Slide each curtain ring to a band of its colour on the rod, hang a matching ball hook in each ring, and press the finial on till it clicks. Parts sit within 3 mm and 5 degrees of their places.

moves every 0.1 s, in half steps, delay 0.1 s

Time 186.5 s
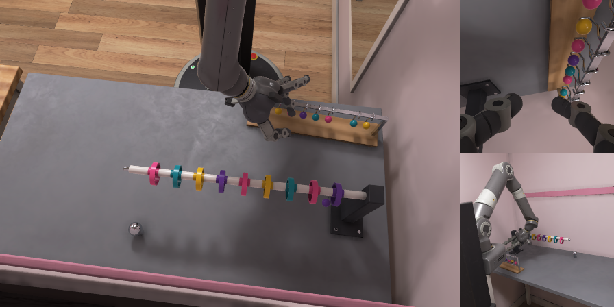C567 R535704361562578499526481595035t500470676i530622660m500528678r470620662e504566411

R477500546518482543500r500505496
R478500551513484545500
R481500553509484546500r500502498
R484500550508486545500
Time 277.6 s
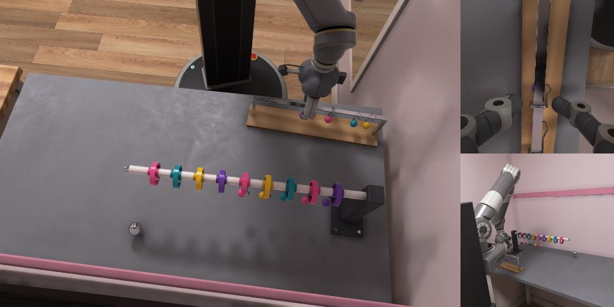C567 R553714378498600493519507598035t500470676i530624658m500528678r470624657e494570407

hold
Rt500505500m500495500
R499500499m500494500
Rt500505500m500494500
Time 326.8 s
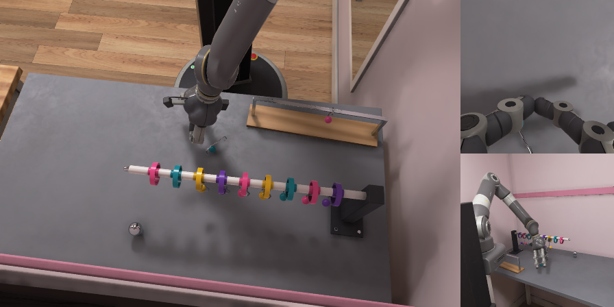C567 R470721362474596491491507599000t500486673i530603673m500505674r470600674e534578409

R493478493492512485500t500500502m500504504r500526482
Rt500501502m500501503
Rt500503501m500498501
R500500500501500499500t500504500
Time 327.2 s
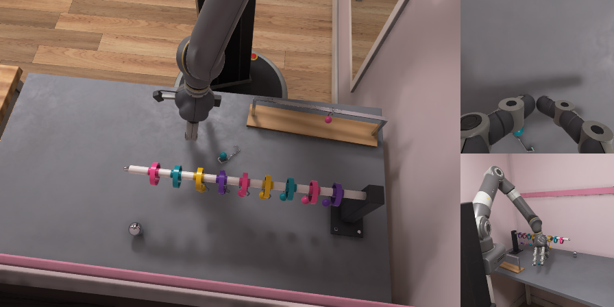C567 R469717361482598488499512599000t500486676i530624658m500509678r470624658e522570411

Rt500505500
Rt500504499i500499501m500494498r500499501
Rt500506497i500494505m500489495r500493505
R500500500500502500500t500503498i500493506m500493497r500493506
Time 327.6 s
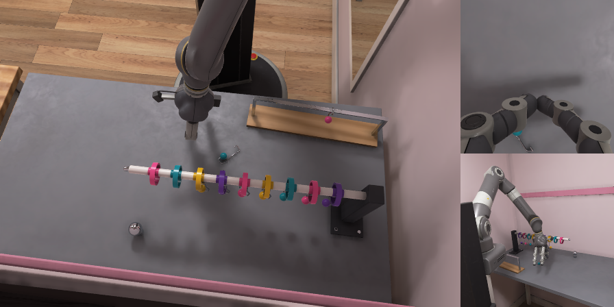C567 R469717361483598488499512599000t500488676i530623659m500507678r470623659e522570411

R503504497499512499500t500496499i500497503m500502499r500497502
R508510494498524496500t500486500i500503498m500515500r500504497
R512514492497534494500t500481500i500505495m500522500r500506495
R514516491495540493500i500504496
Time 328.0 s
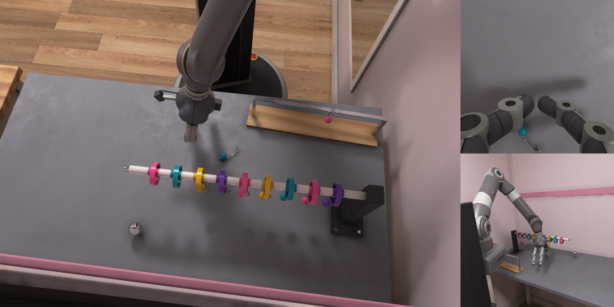C567 R471719360484598490517513598018t500478676i530621660m500519678r470622659e525573409

R514516491494546492500i500504496
R517516491494550492500
R519516491492550490500
R521512492492548490500
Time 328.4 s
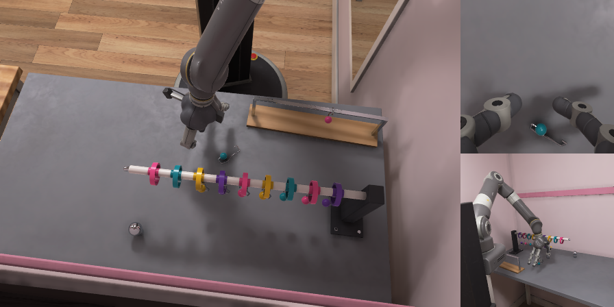C567 R474722358486599491548515587037t500469676i530621660m500529678r470624657e528576407

R521508495491546489500
R521504495488546489500
R522502496487548488500
R524504497487548488500i500505496
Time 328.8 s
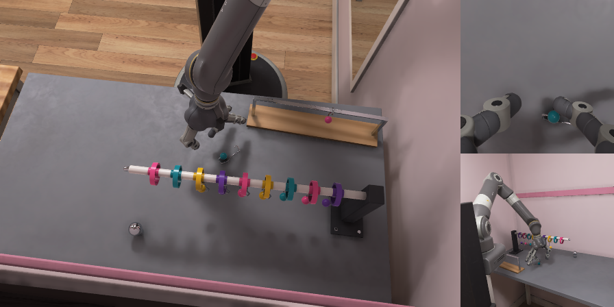C567 R479724357490599487577516562038t500468676i530621660m500529678r470624657e530578407

R518506498487548488500
R517510496490546488500i500503497
R514514497491546486500
R513516495492548488500
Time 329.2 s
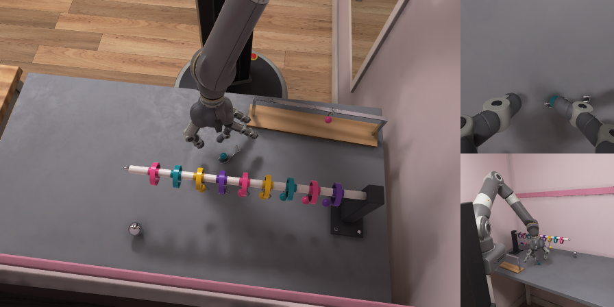C567 R484726356494598481597511523038t500468676i530625657m500529678r470624657e527576407

R513514495495548487500
R515512495495548487500
R515508492495548487500
R515504492497548489500
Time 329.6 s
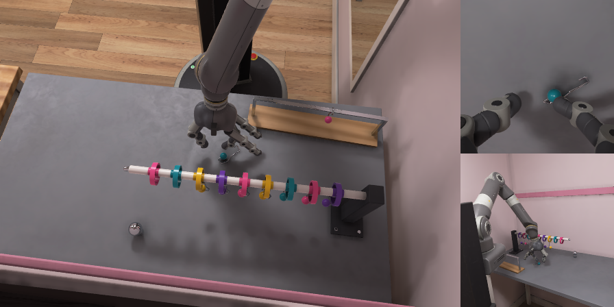C567 R486729355495598479599503489038t500468676i530625657m500529678r470624657e527578406

R518502492498548490500
R519500491498548490500
R517498491501546490500
R515496492502540491500
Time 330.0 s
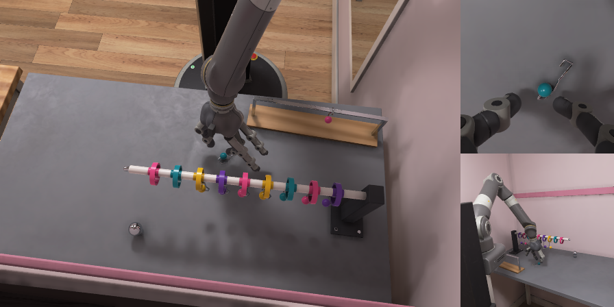C567 R490729353495598480588495453038t500468676i530625657m500529678r470624657e530579406

R513496495500530494500
R511498497498520496500
R504498498500510497500
hold
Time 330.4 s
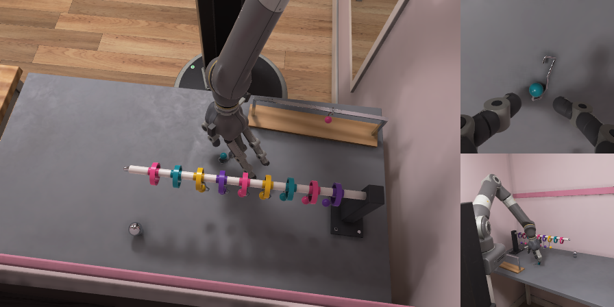C567 R493729352495598481576491436038t500468676i530625657m500529678r470624657e534580407

hold
R498518496500504500500
R498534493500508500500
R497540492500508500500
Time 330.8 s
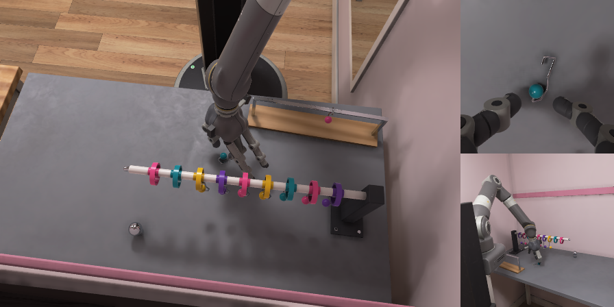C567 R493731351495598481575491434038t500468676i530625657m500529678r470624657e534581406

R498536493500508500500
R500522497
hold
hold
